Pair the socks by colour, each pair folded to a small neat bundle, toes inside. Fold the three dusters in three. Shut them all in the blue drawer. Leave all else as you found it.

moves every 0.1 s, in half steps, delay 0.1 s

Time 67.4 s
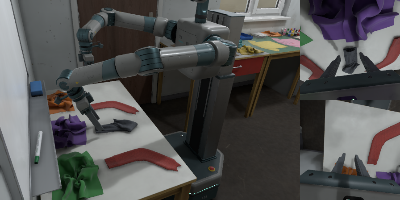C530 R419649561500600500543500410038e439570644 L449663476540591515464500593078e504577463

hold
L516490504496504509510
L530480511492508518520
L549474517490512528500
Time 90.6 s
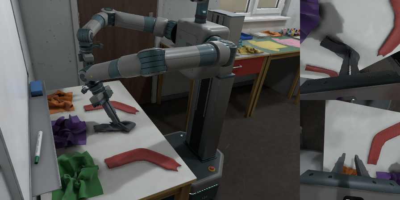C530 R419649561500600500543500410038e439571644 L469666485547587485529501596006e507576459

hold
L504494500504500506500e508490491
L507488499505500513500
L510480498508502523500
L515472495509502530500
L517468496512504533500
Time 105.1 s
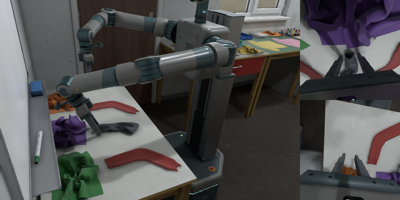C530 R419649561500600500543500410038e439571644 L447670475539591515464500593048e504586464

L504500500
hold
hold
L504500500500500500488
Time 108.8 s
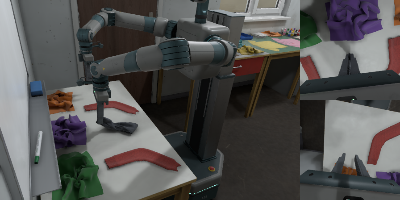C530 R419649561500600500543500410038e439570644 L450659476490599495466501594007e528559440

L517478505492508529500
L517478507492508529500e534478482
L518480508492508529500
L519480506491506531500
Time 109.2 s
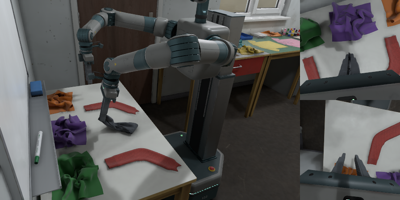C530 R419649561500600500543500410038e439570644 L453656477473596491470500595007e535555437

L521480507491506531500
L521478507491506531500
L523480508492508529500
L525480508492508529500
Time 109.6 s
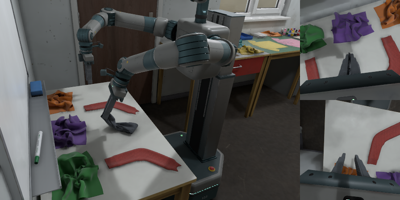C530 R419649561500600500543500410038e439570644 L456653477457589488473500596007e541555432

L525482508492508529500
L527484507494508530500
L527488507494510530500e538534471
L529492508495510528500
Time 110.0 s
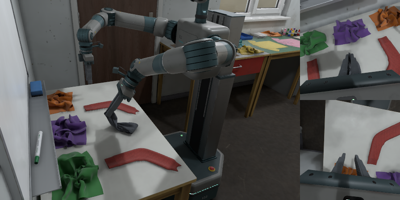C530 R419649561500600500543500410038e439570644 L459650478443581486477500597007e547560428

L532494507495512528500
L535498509495512528500
L539500506495514528500
L543502505497516527500
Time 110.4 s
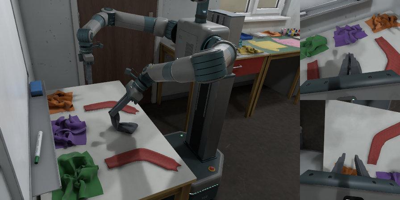C530 R419649561500600500543500410038e439570644 L464650479430571488483500599007e555568423

L546502504499518523500e580564464
L549506503499520519500e590570466
L552518500498522514500
L553532498499522508500
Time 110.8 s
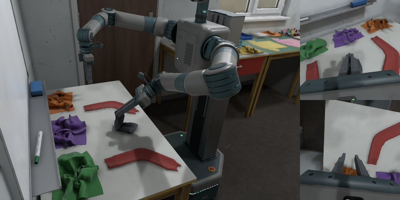C530 R419649561500600500543500410038e439571644 L471651480421562494493500600007e568578417

Re500500496 L553542498500522506500e593554481
L546542500500520504500e587554485
L533532499501516503500
hold
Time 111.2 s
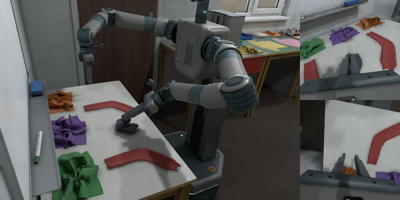C530 R419649561500600500543500410038e439570644 L479657480419559503504500600007e582586415

L508506501500504500500
hold
hold
hold
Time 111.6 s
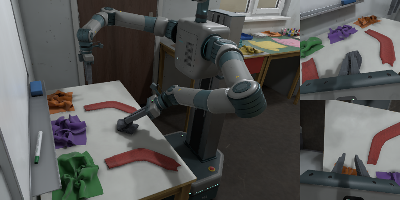C530 R419649561500600500543500410038e439570644 L480659479419559505507500600007e584587414

hold
hold
L499498502
L498498504
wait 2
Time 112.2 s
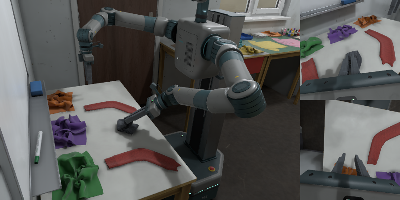C530 R419649561500600500543500410038e439570644 L480659479419559505506500600007e583587414

hold
L506498502
L510500502
L513502501
L513502501500500500511
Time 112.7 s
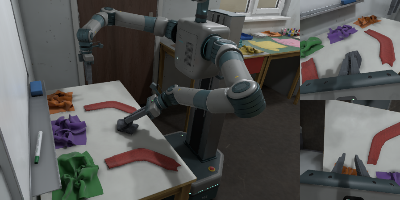C530 R419649561500600500543500410038e439570644 L481659480419559505506500600007e584587414

L509500499
hold
hold
L502498501499500502517
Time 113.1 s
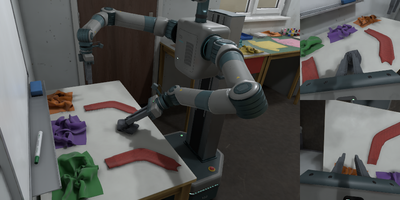C530 R419649561500600500543500410038e439570644 L482659479419559505506500600018e585588414

hold
L502498501500500500518
hold
L501498503500500500517
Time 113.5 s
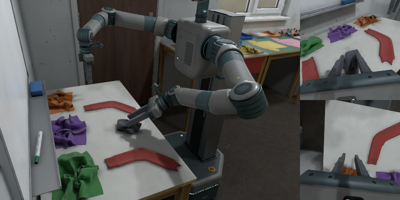C530 R419649561500600500543500410038e439570644 L482659479419558505507500600053e585588414

hold
L501498503
L504492502498502495500
L510482502498504488500
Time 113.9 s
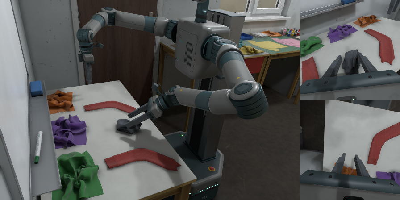C530 R419649561500600500543500410038e439570644 L482659479419558505506500600070e585588414

L516470504497506477500
L522458505497508471500e495430502
L523450508496512464500e489424506
L527448509495512461500e489428506
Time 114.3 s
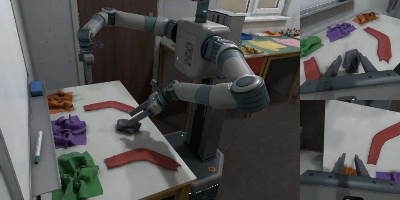C530 R419649561500600500543500410038e439570644 L484655479427568507510501600070e585578414

L525450508495512465500e483428510
L520458509497510471500
L515474506497506481500
hold
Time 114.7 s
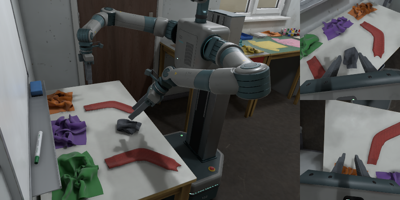C530 R419649561500600500543500410038e439570644 L488648480441580509516501599070e583568415

hold
L502496501
hold
hold
